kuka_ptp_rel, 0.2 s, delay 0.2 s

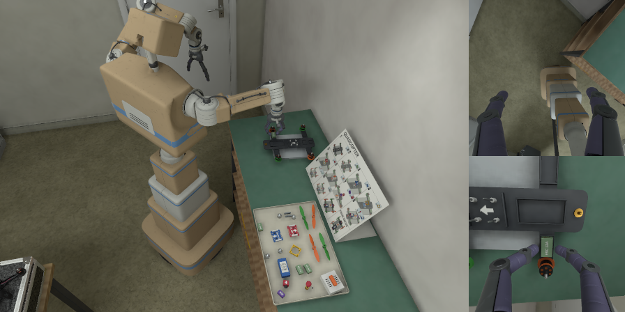R joints 91 29 -125 69 -57 12 1, 457 -335 61, 0 0 -100, -68 74 0, 26, tips 0 -21 146, 0 21 147. L joints 125 12 -117 101 -65 30 -94, 383 144 280, 0 0 -100, 0 -100 0, 126, tips 0 75 146, 0 -74 147. Torso joints 615. Base. Camera -632 -974 1293, 50 43 -75, 64 -77 -1

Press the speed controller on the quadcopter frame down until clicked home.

R: PTP_REL {A1 0.45, A2 0.21, A3 0.07, A4 0.28, A5 -0.36, A6 0.14, A7 -0.05}
R: GRIP(10.1)
R: SET_thumb({thumb_x 0.0, thumb_y 3.6, thumb_z 0.0})
R: SET_index({index_x 0.0, index_y -3.1, index_z -0.3})
